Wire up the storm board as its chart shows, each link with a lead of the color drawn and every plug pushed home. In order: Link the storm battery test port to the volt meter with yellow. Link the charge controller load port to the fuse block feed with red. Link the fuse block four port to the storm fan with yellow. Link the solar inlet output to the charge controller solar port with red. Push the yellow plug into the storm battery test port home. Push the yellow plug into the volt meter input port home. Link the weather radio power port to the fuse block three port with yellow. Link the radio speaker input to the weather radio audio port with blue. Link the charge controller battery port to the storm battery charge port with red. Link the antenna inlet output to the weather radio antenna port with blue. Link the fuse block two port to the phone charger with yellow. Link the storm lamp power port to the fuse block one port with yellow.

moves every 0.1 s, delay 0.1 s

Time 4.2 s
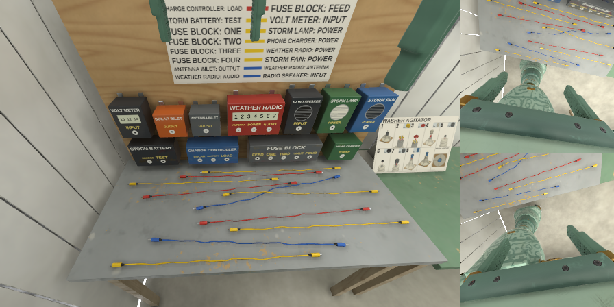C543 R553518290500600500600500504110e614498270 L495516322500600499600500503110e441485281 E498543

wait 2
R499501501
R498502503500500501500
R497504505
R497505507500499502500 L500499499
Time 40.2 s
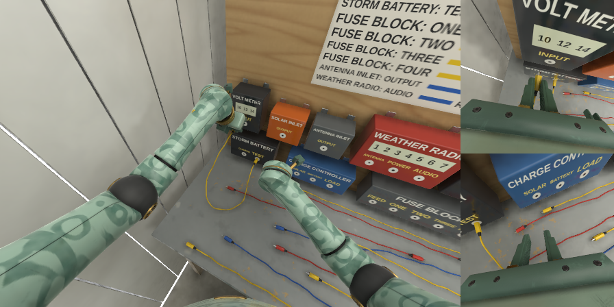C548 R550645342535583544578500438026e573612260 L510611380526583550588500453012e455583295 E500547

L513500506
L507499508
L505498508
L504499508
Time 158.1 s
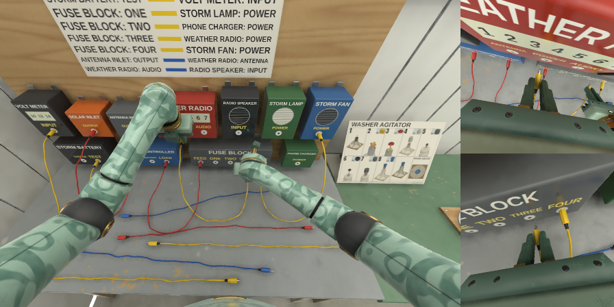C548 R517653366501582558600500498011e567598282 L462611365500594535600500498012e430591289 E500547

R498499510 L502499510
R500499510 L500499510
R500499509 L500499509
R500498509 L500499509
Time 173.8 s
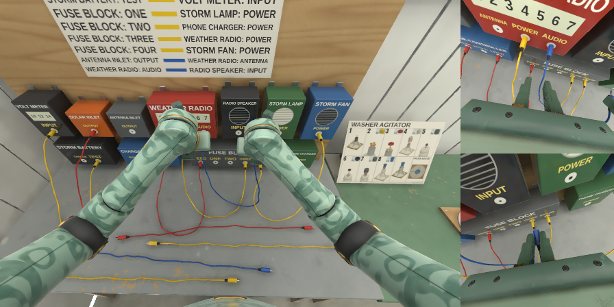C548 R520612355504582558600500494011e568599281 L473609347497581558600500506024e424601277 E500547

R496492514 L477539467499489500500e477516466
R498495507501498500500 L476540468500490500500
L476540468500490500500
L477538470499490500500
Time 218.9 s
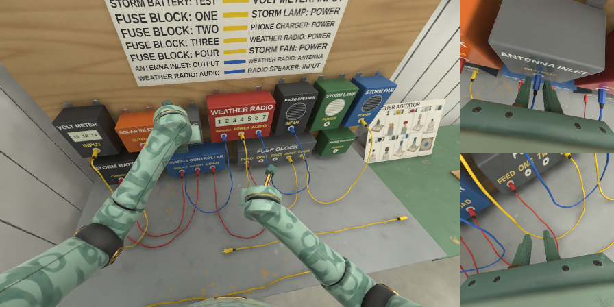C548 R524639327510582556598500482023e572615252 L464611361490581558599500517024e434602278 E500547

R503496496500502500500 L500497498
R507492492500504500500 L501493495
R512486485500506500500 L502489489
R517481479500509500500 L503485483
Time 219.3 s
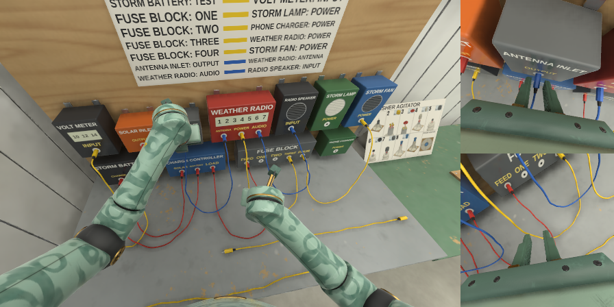C548 R528635324513582556597500477023e571616248 L465608359490581558599500517024e435603277 E500547

R522477474500512500500 L504483475
R525477471500514499500 L503484468499499500500
R526483472500516499500 L498491463499495500500e521514478
R526491475500517499500 L493500461500491500500
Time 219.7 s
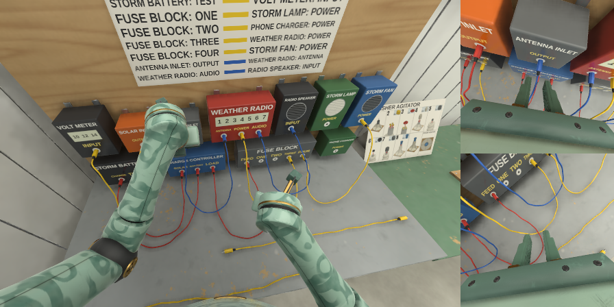C548 R538627313523582552591500459023e565618236 L465602346489581557598499519024e443608271 E500547

R524501479500517499500e495501478 L486510460500487500500
R523509482500518499500e501500481 L481517460499484500500
R524513484501518499500e502500481 L477521460499482501500
R524515484500518500500e501500481 L476523460499480501500
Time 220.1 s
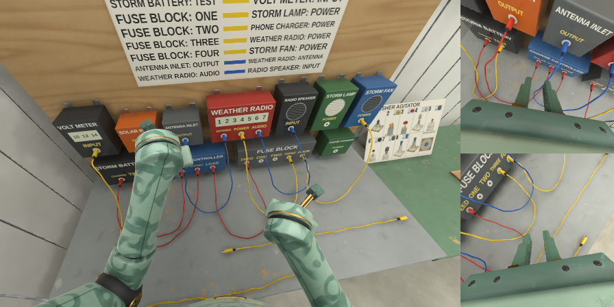C548 R548630305536582545578500437023e564619227 L458608330478581554592499539024e446615255 E500547

R524516483500518500500 L475524460499480500500
R523516483500518500500 L475524460499480500500e499508455
R523516484500518500500 L474525459499480501500e498506455
R523516484500517500500 L475525459500480501500e494503456
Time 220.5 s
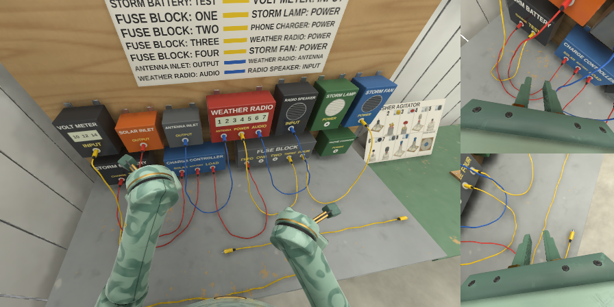C548 R558637298546582533558500418023e564618219 L447619313463582544577499564024e444618236 E500547

R523516484500517499500 L475524460500480500500e491501458
R523516484500518499500 L475523460500481500500e490498460
R523516484500518500500 L475524460499481500500e491496460
R523515484500517500500 L476524460499481500500e492493462
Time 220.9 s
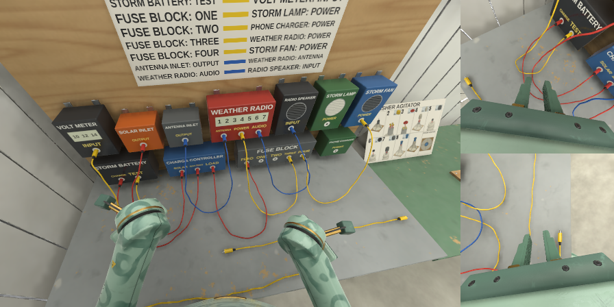C548 R568644291554582520535500406023e563617214 L436629295453582532555499583024e440618218 E500547

R523516484500517500500 L476523460499481500500e492491463
R523516485500517500500 L476523461500481501500e493490465
R520514486500516500500 L478521465500483501500e495490470
R517511488500513500500 L482517470499485500500e497490476
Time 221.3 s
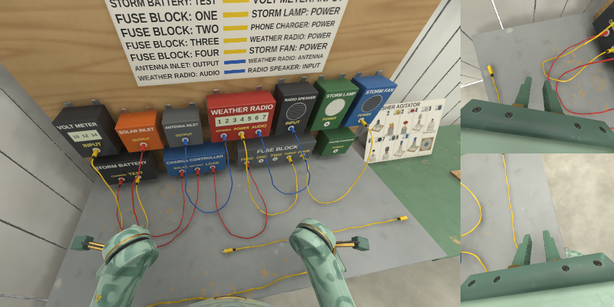C548 R578651284557582506510500401023e561616211 L426639279445582518531500595024e436613203 E500547

R513508492500509500500 L487512479499489500500e499493483
R508505495500506500500 L492508487500493500500
R504502497 L496504493
R501500499
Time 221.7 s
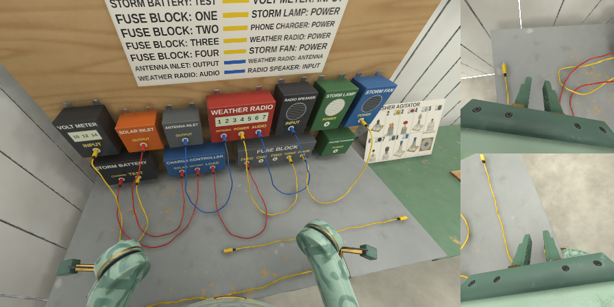C548 R582653281557582500500500400023e561616210 L422643273444582511519500598024e435611198 E500547

hold
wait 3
L500500501
hold
hold
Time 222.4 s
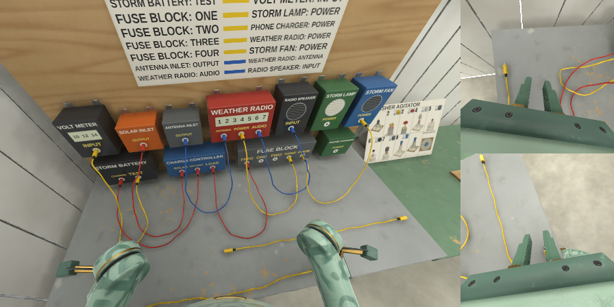C548 R582653282557582500501500400023e561616210 L422643273444582511519500598024e435611198 E500547

hold
B497500505
B488499519
L500499499 B476499535
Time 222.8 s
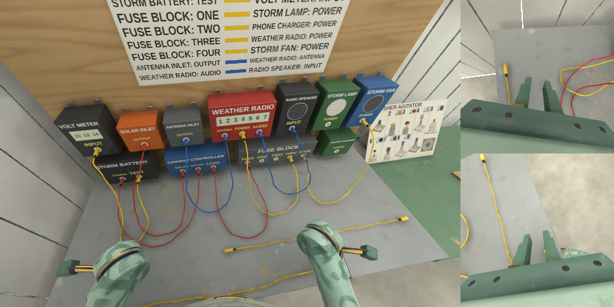C548 R582654281557582500501499400023e561616209 L422643272444582511519501598024e436611197 E500547

B469499547
B469498548
B475498539
B486499522
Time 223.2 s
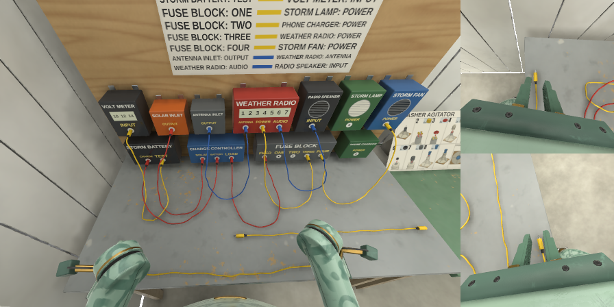C547 R582653282557582500501500400023e561616211 L422643273444582511519500598024e436612199 E500547

hold
hold
hold
hold
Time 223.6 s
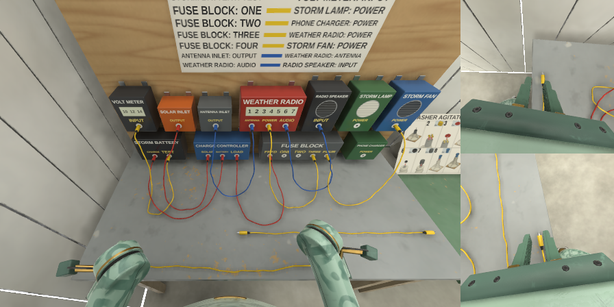C548 R582653281557582500501500400023e561616210 L422643273444582511519500598024e436611198 E500547

hold
hold
R499503500 L498506503500498500500
R499506500 L496513505500496500500
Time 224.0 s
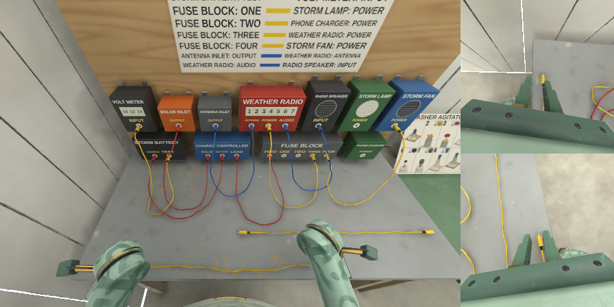C548 R582654281557582500501500400023e561616210 L422644273444582510518500598024e436612199 E500547

R499511500 L494522508500494500500
R499515500 L492529512500493500500
R498517500 L491532513500492500500e495507519
R498517500 L491532513501492500500e494506519
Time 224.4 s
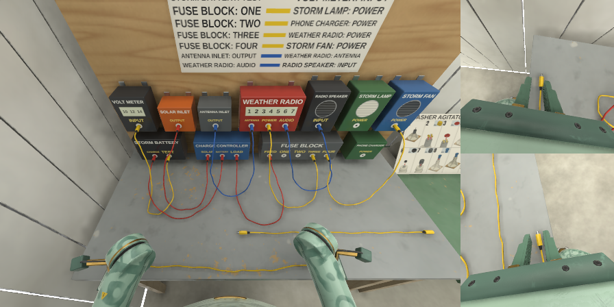C548 R581660281557582500500500400023e563616210 L419655278443582504508501600024e435614205 E500547

R498517500 L493530510501493500500e496505516
R499516500 L495526507500495499500e496503513
R500514500 L498519504
R500512499 L500513501
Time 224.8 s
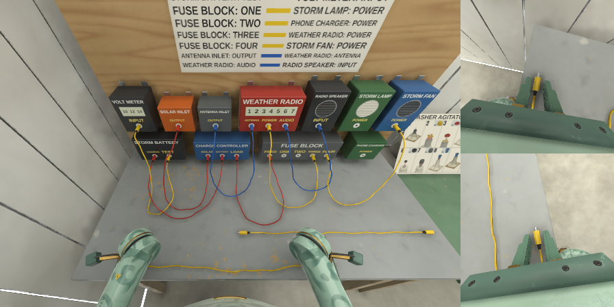C548 R581667282558582500500500400023e565616211 L416667281443582499500501600024e434616211 E500547

R500509499 L500508500501500500500
R500505500 L500504500
hold
L500500500
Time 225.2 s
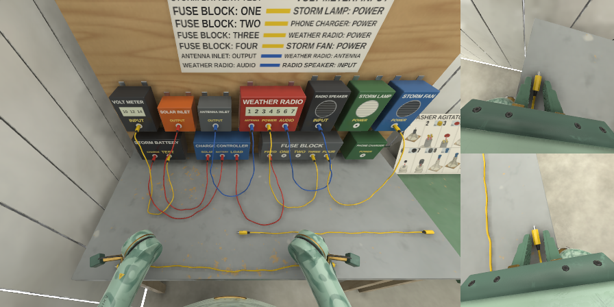C548 R581669282558582500500500400023e566616211 L416669281443582500500500600024e433616211 E500547

hold
hold
R499501500500500500476 L500500500500500500477
L500501500
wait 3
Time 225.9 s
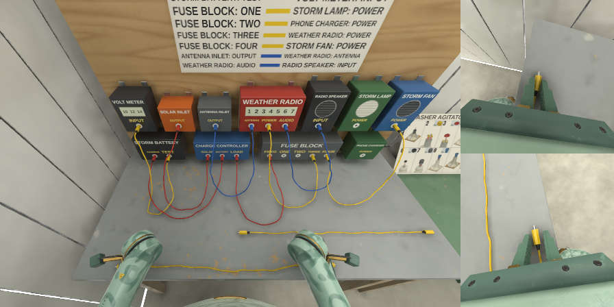C548 R580669282558582500500500400019e565616212 L416669281443582500500500600012e433616211 E500547

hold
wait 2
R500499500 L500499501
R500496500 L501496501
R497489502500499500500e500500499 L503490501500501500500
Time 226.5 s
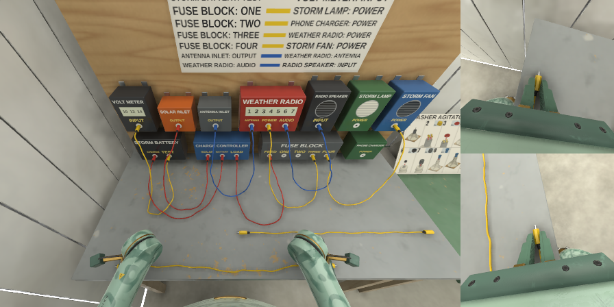C548 R580669281557582500500500400011e565616211 L417669281443582500500500600012e433616211 E500547

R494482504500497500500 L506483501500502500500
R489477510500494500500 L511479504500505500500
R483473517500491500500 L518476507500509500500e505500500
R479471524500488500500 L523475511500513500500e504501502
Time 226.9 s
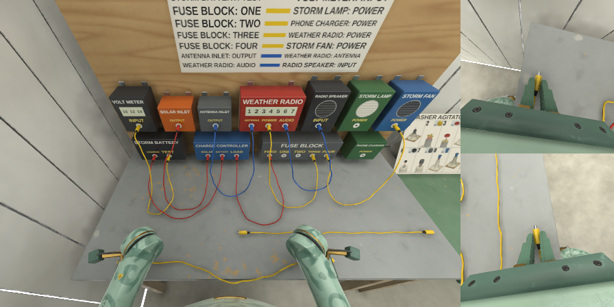C548 R576659286557582505509500400011e562617213 L421660283443582505508500600012e436616210 E500547

R476470529500484500500 L527476514499516500500e504501505
R474470532500482499500 L529476515499517501500e503502507
R473471534500481500500 L530476516500518501500
R472471534500482500500 L530477516500518500500
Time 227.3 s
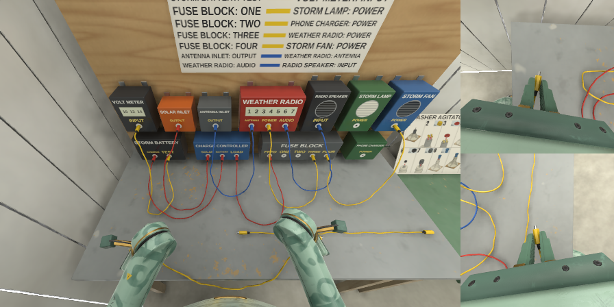C548 R565647299554582519534500406011e559618222 L434649289446582518533500595012e438617213 E500547

R472471534500482500500e494501529 L530477516500518499500
R473471533500481500500e496500531 L531477516500518499500
R473471533500481500500e494499531 L531477516500518500500
R473470534501481500500e491498533 L531477515500518500500
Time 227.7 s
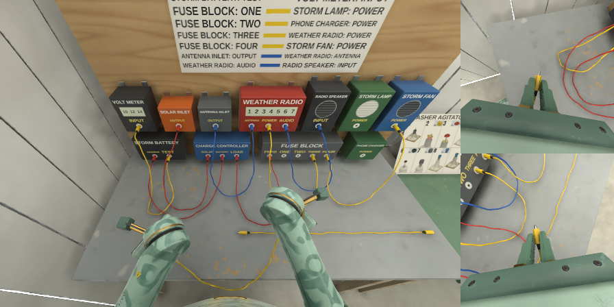C548 R553634314547582534559499419011e556618235 L447639296453582532557500582012e440618218 E500547

R473470534501481501500e491495534 L531476516500518500500
R472471533500481501500e491493534 L530476516500518500500
R472471534500482500500e491491535 L531477516500518500500
R475472532500483500500e492490534 L529478514500517500500
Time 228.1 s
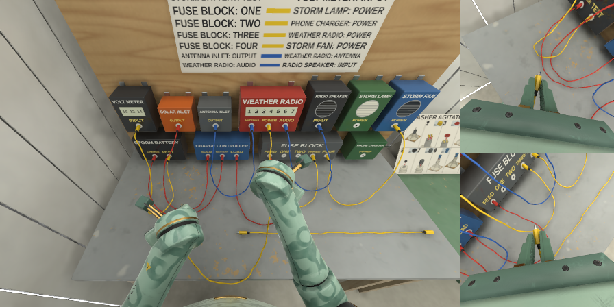C548 R541621328536582545579500439011e551615250 L460629303463582544577500564012e445618226 E500547

R478475527500484500500 L525481513500515500500
R482481521500488501500 L519485510500511499500
R488487514501492501500 L513490506500508499500
R493492508501495500500 L508494503500505500500
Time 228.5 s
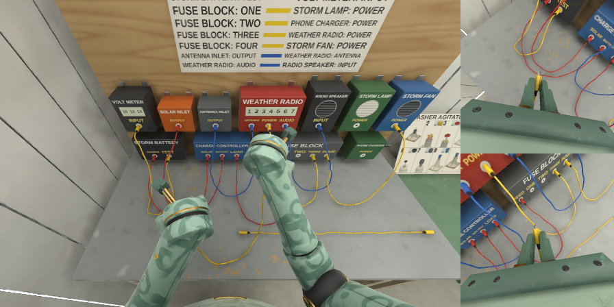C548 R533613338526582551589500454011e549611260 L469623307472582550587500549012e449618232 E500547

hold
hold
hold
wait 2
L499500499
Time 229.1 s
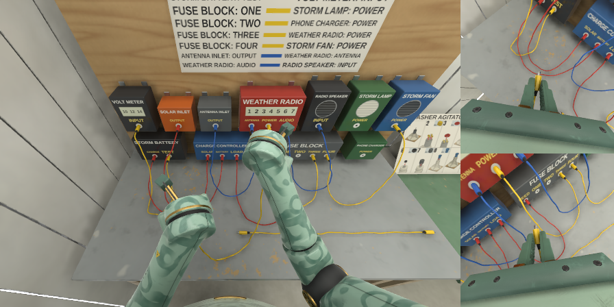C548 R532612339525582552590500456011e549611261 L470622308473582550588500548012e449618232 E500547

hold
hold
hold
Le495500504
Le490500508
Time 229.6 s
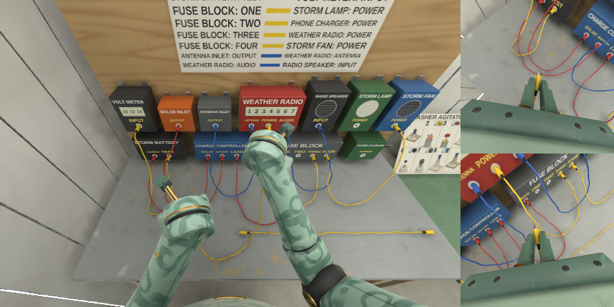C548 R532612339525582552590500456011e549611261 L469622307473582550588500548012e448618233 E500547

Le489500509
hold
hold
hold
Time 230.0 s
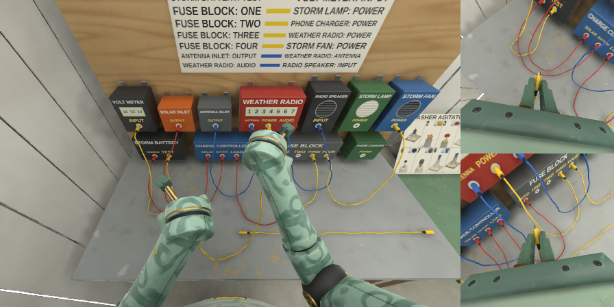C548 R532612339526582552590500456011e549611261 L469622307472582550588500548012e446618235 E500547

B500499500
B503493498
B507483495
B511473491
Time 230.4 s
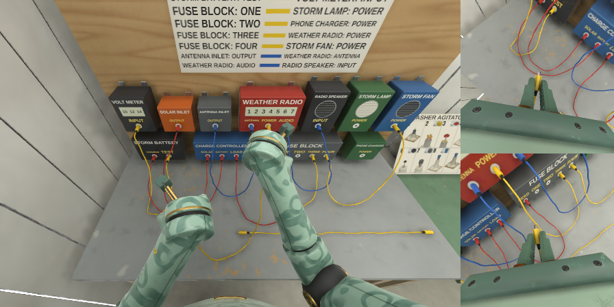C547 R533612339526581552590500456011e552611262 L470622308473582550588500548012e448618236 E500547

B514464488
B518455485
B521448483
B523443481
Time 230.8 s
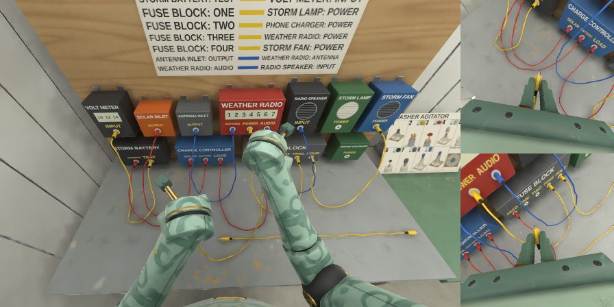C548 R532612339526581552590500456011e553611262 L470622308473582550588500548012e449618237 E500547

B524439480
B525437480
B525438480
B524440480
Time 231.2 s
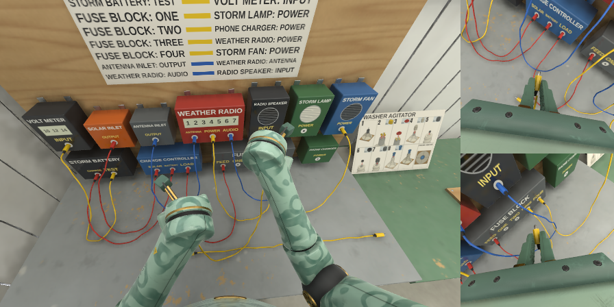C548 R532612339525582552590500456011e552611262 L469622307472582550588500548012e449618237 E500547

B522444481
B520450484
B517458486
B513467489
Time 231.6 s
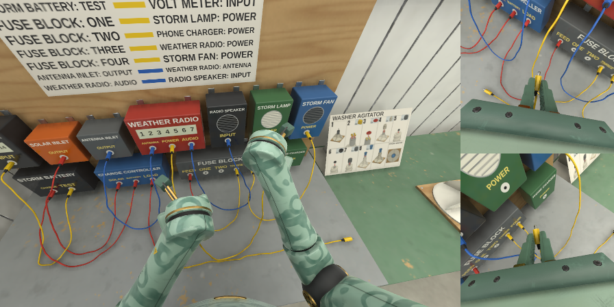C548 R532612339525582552590500456011e550611261 L469622307472582550588501548012e447618236 E500547

B509477493
B505487496
hold
hold
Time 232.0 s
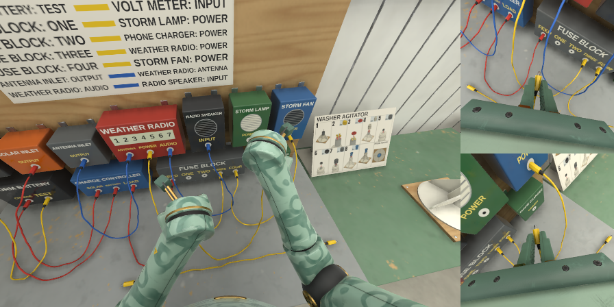C548 R532612339525582552590500456011e548611261 L469622307472582550588501548012e445618235 E500547

hold
hold
hold
hold
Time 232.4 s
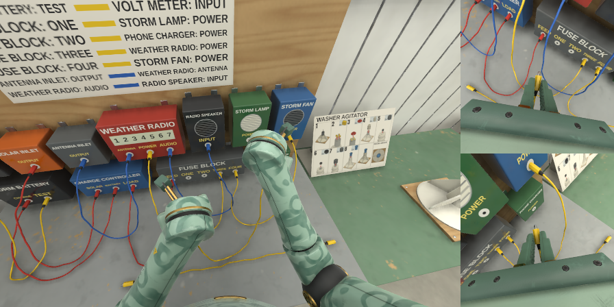C548 R532612339525582552590500456011e549611261 L469622307472582550588500548012e446618235 E500547

hold
hold
R501504501500497500500 L502504504500502500500
R502510504500494500500 L504509510500505500500
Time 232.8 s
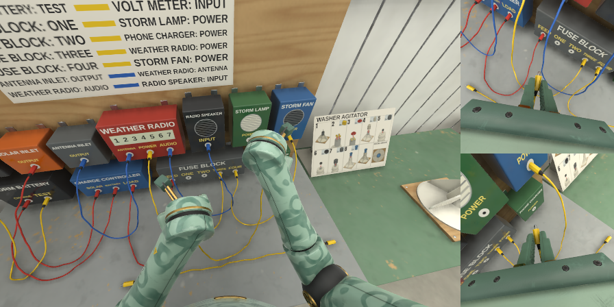C548 R532612339525582552590500456011e550611261 L470622308473582550588500548012e445618236 E500547

R502518508500490500500 L508517519500510500500
R503525510500486500500 L510523526500513500500
R504530512499483501500 L509527529500513499500e462492532
R504532513499481501500 L506527530501512499500
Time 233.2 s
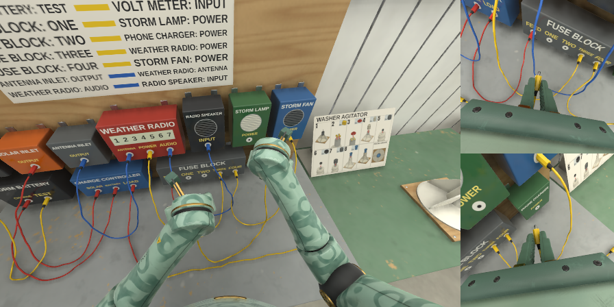C548 R533621342517581555596499472011e565612262 L473631316479582553594501535012e433617246 E500547

R504532513500481501500 L501525530500509499500
R504532512500482501500e542490504 L496522529500507499500
R504534512500484501500e534490505 L494521528500505499500
R505535513500486500500e525491504 L494521527500504499500
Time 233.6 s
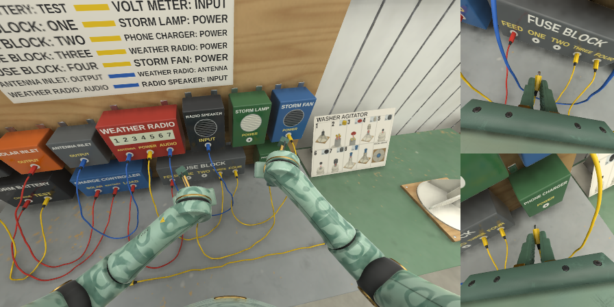C548 R535635348502582557600500497011e582608264 L473642329486582556597501523012e424612257 E500547

R505534513500488500500 L494520526500504500500
R505531512500489501500 L494517524501504500500
R504523508500492501500 L496513518
R502515505501495500500 L497508511
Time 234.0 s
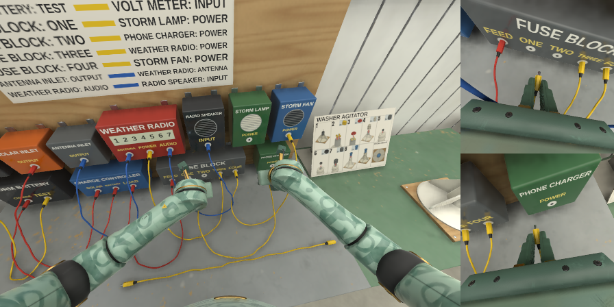C548 R537649353492582556599500514011e587606265 L471650340489582556598501519012e421609263 E500547

R501507502 L498503505500501500500
R500502500500499500500 L499501501
hold
R500499500
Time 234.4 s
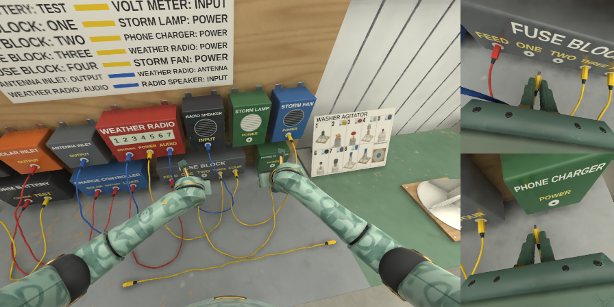C548 R537652354490582557598500517011e588605266 L470651342490582557598500518012e421608264 E500547

hold
hold
L501499500
R500499500 L502499500
hold
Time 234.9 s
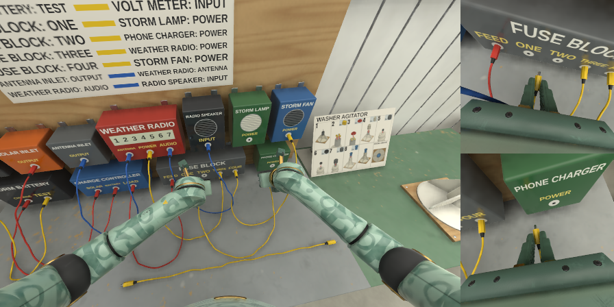C548 R537652354490582556598500517011e588605266 L470651342490582557598500517012e421608264 E500547

hold
hold
R504500503 L504501503
R510501506 L508502506499500499500
R518501511501500500500 L514503510
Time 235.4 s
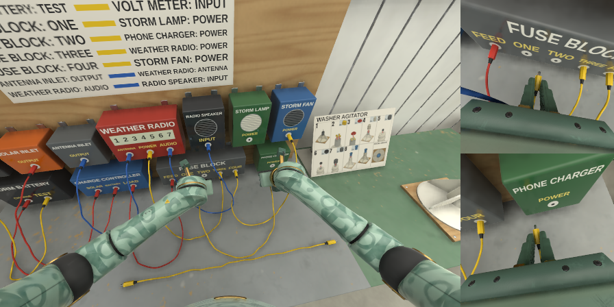C548 R539652355490582556598500517011e588605266 L472652343490582556598500518012e423608265 E500547

R522502514 L517504514499500499500e516495515
R520502514 L514503514
R513501513501500501500 L507501513499500500500
R505499512 L502500510
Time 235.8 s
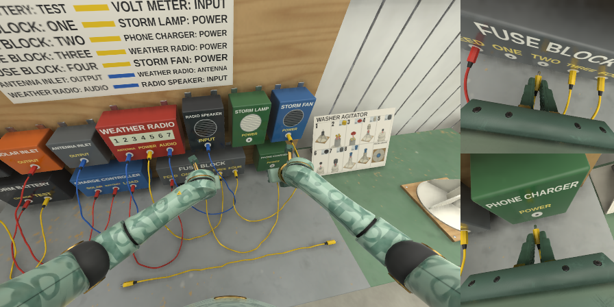C548 R547653361490581558598500517011e591602268 L478654349490583555598500518012e429606271 E500547

R501499510 L499499509
R498499509 L498499509
R498499509 L498499509
R498499509 L498499508
